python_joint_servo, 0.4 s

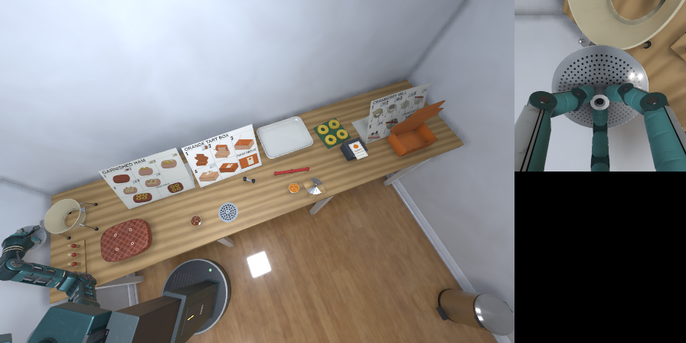R joints 17 40 107 -26 -77 -144, 636 -230 238, 56 -22 -80, -40 78 -49, 15, tips 0 -16 152, 13 8 152, -14 8 152. Torso joints 675. Base. Camera -498 -305 1293, 9 -39 -92, -99 -17 -2
arm.servo_j([0.303, 0.690, 1.875, -0.459, -1.352, -2.512])
arm.gripper.move(0.015)
arm.move_thumb(0.000, -0.016, 0.152)
arm.move_index(0.013, 0.008, 0.152)
arm.move_middle(-0.014, 0.008, 0.152)
torso.move(0.675)
base.move(0.000, 0.000, 0.000)

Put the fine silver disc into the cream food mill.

arm.servo_j([0.446, 0.696, 1.762, -0.368, -1.213, -2.630])
arm.gripper.move(0.001)
arm.move_thumb(0.001, 0.005, 0.140)
arm.move_index(-0.011, -0.010, 0.134)
arm.move_middle(0.011, -0.005, 0.135)
